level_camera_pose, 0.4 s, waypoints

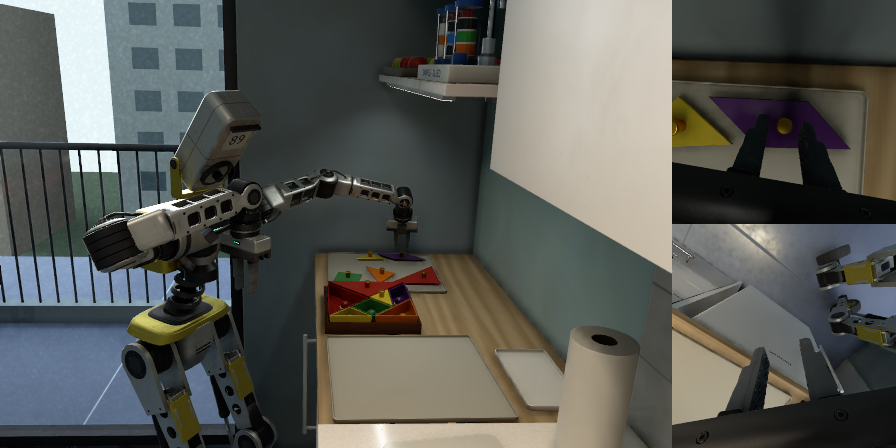R -189 475 1153, -1 100 0, -79 -1 61, 31. L 258 630 1971, 6 93 37, 99 0 -16, 29. Base. Camera 697, 1 27 96, 100 -2 0
R453619538499600500421499561031 L565658743506593537599500484029 B500500500

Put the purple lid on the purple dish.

L565666743506593537599500483029
